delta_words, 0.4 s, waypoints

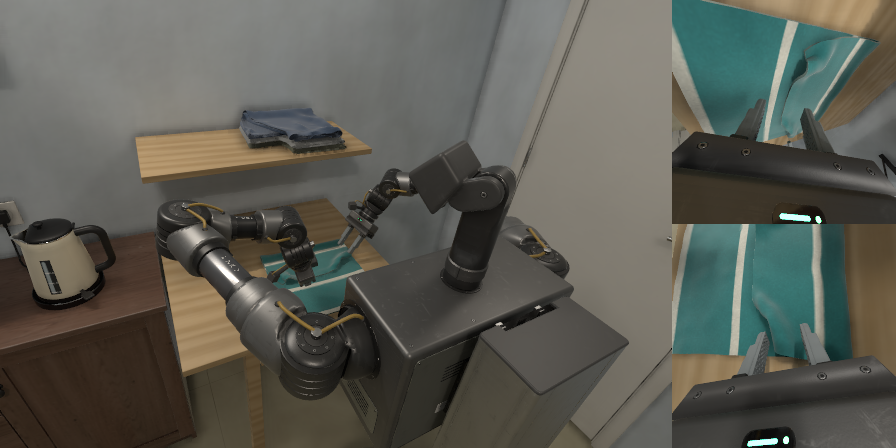R 92 761 1041, -51 78 -35, -62 -5 78, 44. L -43 733 846, 7 84 54, -40 -47 79, 50. Base. Camera 1623, 4 54 84, 100 -7 0

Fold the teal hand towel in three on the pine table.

R left 2 down 27 near 3 L left 32 down 20 away 6 tipaway 21 tipleft 11 B500500500
